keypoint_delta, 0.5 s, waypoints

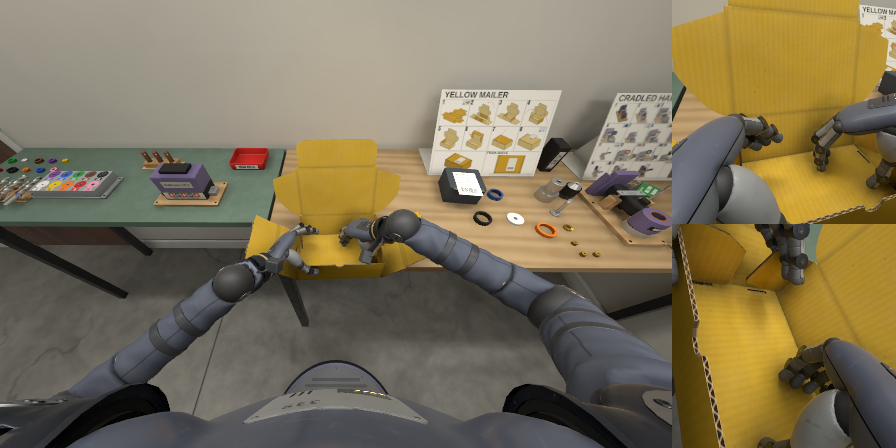R 56 577 356, 0 100 0, -74 0 68, 58, tips 14 11 124, 21 85 125, 4 85 125, -13 86 121, -28 88 109. L -58 523 315, 70 70 17, 4 21 -98, 96, tips 18 7 123, 21 -105 123, 5 -111 121, -9 -111 119, -29 -111 97. Base. Head 0 52. Camera 1454, 0 79 62, 100 0 0

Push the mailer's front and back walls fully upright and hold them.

R500460501503500495497500501t501499501i500500501m500500500r500499500l500500500 L500507507500497500500504492t497505500i500498501m499501503r498506502l501505504 B500500500
